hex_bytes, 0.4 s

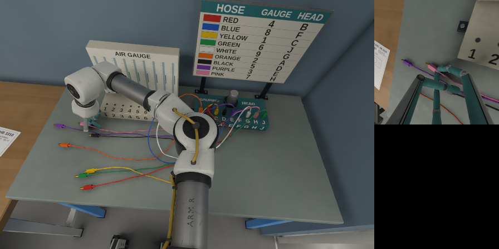R -372 675 414, -36 93 12, 87 38 -30, 35, tips 0 53 154, 8 4 201, -8 5 201. Base. Camera 692, 5 84 54, 100 -6 0

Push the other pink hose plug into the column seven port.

8B286B5244D7773511E32800800800800800800800800800800800800
